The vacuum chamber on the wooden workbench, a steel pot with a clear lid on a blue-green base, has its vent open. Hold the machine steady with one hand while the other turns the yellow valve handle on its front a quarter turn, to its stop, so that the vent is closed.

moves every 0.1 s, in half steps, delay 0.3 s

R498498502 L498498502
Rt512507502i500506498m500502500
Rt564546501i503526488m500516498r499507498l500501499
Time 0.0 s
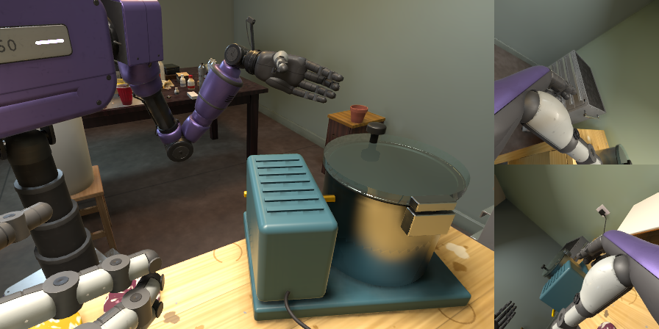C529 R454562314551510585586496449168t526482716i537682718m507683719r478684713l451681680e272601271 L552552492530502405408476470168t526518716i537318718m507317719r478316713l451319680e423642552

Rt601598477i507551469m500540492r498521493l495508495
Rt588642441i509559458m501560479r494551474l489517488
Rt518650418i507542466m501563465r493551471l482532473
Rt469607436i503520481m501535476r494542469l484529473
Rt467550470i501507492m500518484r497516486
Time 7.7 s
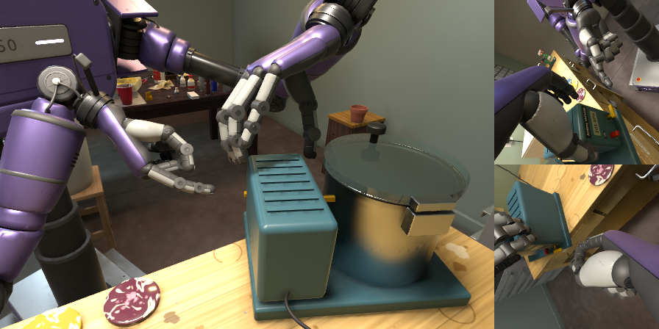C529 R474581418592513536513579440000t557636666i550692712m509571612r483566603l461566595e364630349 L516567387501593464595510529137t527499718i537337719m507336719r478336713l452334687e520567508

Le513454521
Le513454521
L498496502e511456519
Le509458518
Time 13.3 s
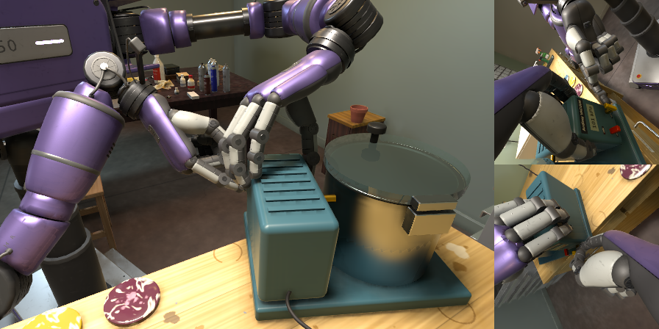C529 R500576414592518535509577437000t557636666i549694712m509571612r483566603l461566595e382614343 L516577380501593464596510528113t525492718i537356719m507349719r478343713l452354691e526512526

R474500503i497507498 L498498500
Ri496510497
Ri497510497
R500500500
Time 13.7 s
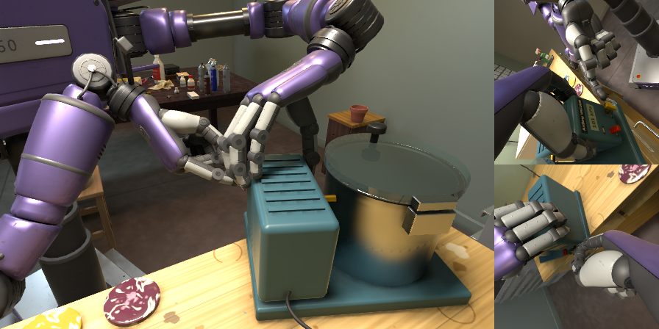C529 R494575414591516537513575435000t557636666i554681716m509571612r483566603l461566595e379616340 L516577380501593464596510527112t526491718i537356719m507349719r478343713l452354691e526512526

hold
hold
hold
R492498504 Lt502470499i499515499m500509499
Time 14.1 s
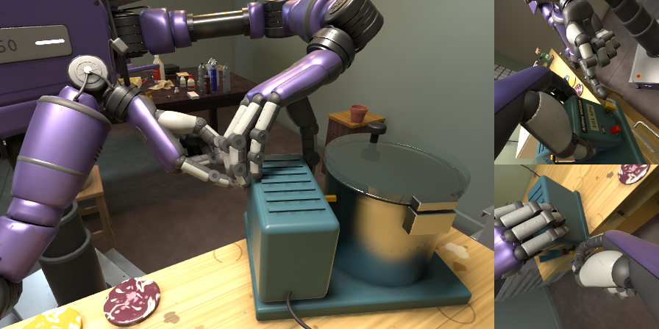C529 R493575414591515538514575435000t557636666i551692713m509571612r483566603l461566595e379617340 L516577379501593464596509528112t526491718i537356719m507349719r478343713l452354691e526512526

R484496509 Lt501488500i500506500m500503500r500502500
R479492515 L498492504t500501500i500499500m500499500r500499500
R477490519 L498484508t500502500i500498500m500498500r500498500l500498500
R473488521 L497468518t500503500i500497500m500497500r500497500l500496500
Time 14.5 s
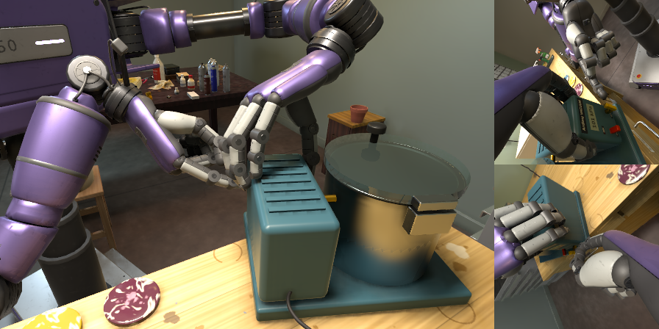C529 R492575414591516538514575435000t557636666i551692713m509571612r483566603l461566595e378617340 L516577379501593464596510528113t526491718i537356719m507349719r478343713l452354691e526512526

R469484524 L495452528t500504500i500497500m500496500r500496500l500496500
R467482526 L496442536t501510500i500482500m500489500r500489500l500483497e496482508
R469482526 L496438538t501517500i500475500m500482500r500482500l499477493
R471482524 L494434540t501516500i500473500m500479500r500484500l499476491
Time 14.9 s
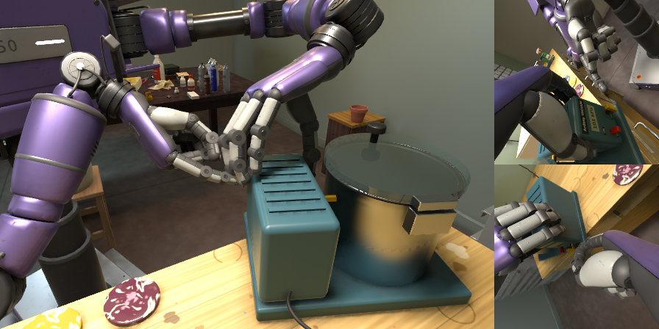C529 R488573417591516538514575435000t557636666i551692713m509571612r483566603l461566595e379617343 L516574381501594465595510528118t525494718i537353719m507346720r478340713l452352691e525511528

R473482523 L492434538t500511499r500488500l500488494
R475484521 L496440534r500497500l499491496e498482496
R477486519 L496448530t500501500
R483488515e489514521 L495462524r500502500
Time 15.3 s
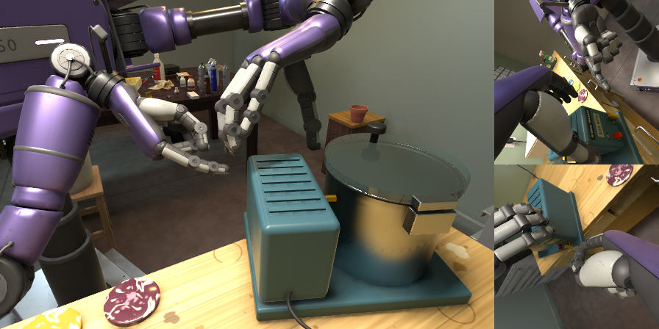C529 R481569422591515538514575435000t557636666i551692713m509571612r483566603l461566595e381617348 L515561389501593463595510529158t526511718i537327720m507328720r478323713l452331686e523507536

R489492511e479524527 L497474516
R494496506e483520513 L496486508
hold
hold
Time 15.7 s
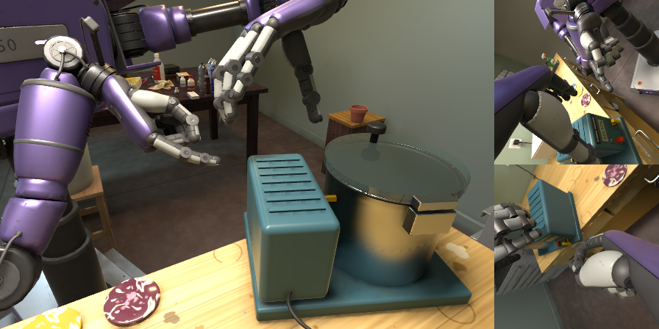C529 R476566426591516538514575435000t557636666i551692713m509571612r483566603l461566595e382617354 L515549396501593463595510529166t526515717i537324720m507322720r478320713l451323682e521503541

hold
Ri499500500
Rt500489513i497499501m500498507r500499501
Rt495455540i493496503m500502544r500492518l501497506
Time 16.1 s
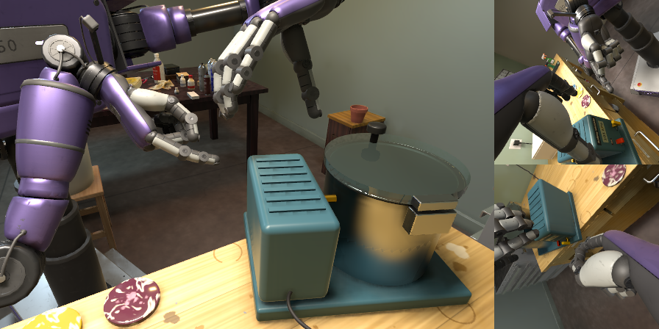C529 R476566426591516538514575435000t557636666i551692713m509571612r483566603l461566595e380619357 L514548397501593464595510529166t526515717i537324720m507322720r478320713l451322682e521503541

Rt483390555i489488506m499544591r498516578l503495545
Rt477371539i489486506m498600595r493579607l497533587
Rt477401513i493493503m498596560r496620584l488602581
Rt484445494i497500500m499560516r497602532l487616539
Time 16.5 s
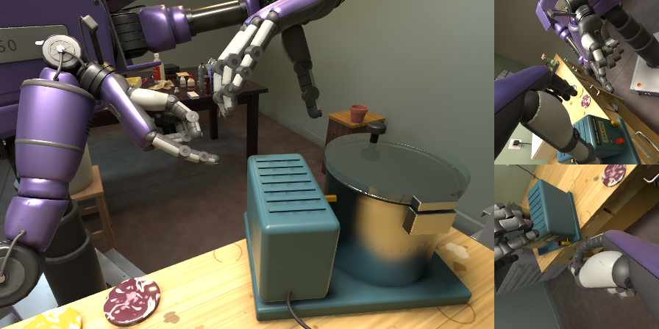C529 R476566426591515538514575435000t557623681i548691714m509567624r483563607l462565597e380619357 L514548397501593464595510529166t526515717i537324720m507322720r478320713l451322682e521502541

R496498502t491476494m500528500l496572500
R496498502m500517500r500515498l500524492
Ri500501500m500512500l501509496
Rl499508496
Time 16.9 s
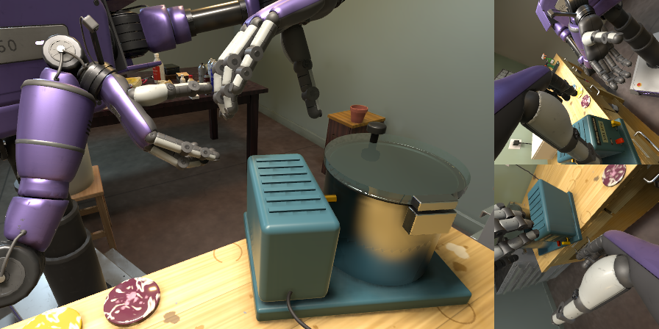C529 R476566426591516538514575435154t530494720i537681719m507666720r478669715l453651691e380619357 L514548397501593464595510529166t526515717i537324720m507322720r478320713l451322682e521502541

Rl499506497
hold
hold
hold
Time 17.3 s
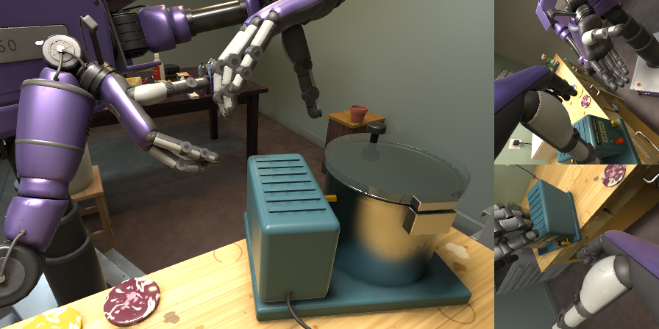C529 R476566426591516538514575435168t526481716i537683718m507683720r478683713l452677682e380619357 L514548397501593464595510529166t526515717i537324720m507322720r478320713l451322682e521502541

hold
hold
hold
hold
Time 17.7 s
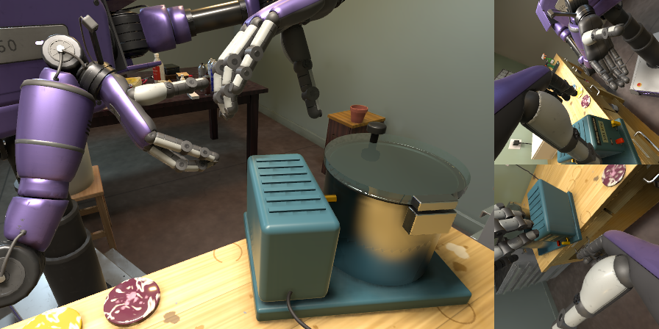C529 R476566426591516538514575435168t526481716i537683718m507683719r478684713l451680681e380619357 L514548397501593464595510529166t526515717i537324720m507322720r478320713l451322682e521502541

hold
hold
hold
hold
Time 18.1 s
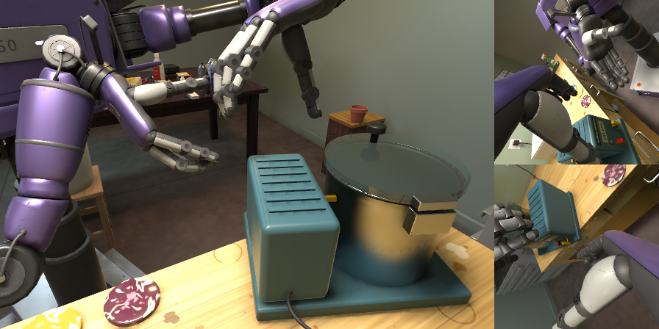C529 R476566426591516538514575435168t526481716i537683718m507683719r478684713l451680681e380619357 L514548397501593464595510529166t526515717i537324720m507322720r478320713l451322682e521502541

hold
hold
hold
hold
